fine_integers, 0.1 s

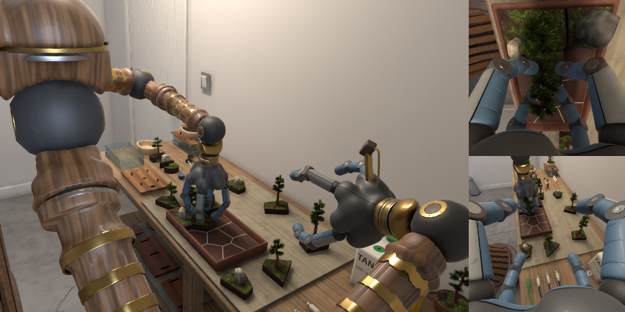R 533 -393 336, 23 91 -34, 62 -41 -67, 132, tips 0 -76 179, 75 0 179, 0 76 179, -75 0 179. L 522 42 81, -2 7 -100, 73 68 3, 46, tips 0 33 179, 33 0 179, 0 -33 179, -33 0 179. Base. Camera -12 -808 690, 56 74 -38, 81 -58 6
53290,-39307,33596,-19085,-5215,-6856,13186,0,-7581,17900,7533,39,17897,32,7565,17909,-7533,-5,17908,52176,4154,8090,-12340,-28419,-853,4596,0,3294,17901,3295,50,17930,-41,-3262,17927,-3296,-10,17905,0,0,0

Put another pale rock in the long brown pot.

53278,-39322,33598,-19085,-5215,-6857,13251,0,-7605,17901,7569,39,17897,32,7644,17903,-7570,-5,17909,52329,3857,8527,-12342,-28417,-862,6676,0,4594,17901,4595,50,17930,-40,-4562,17927,-4596,-11,17905,-24,21,2
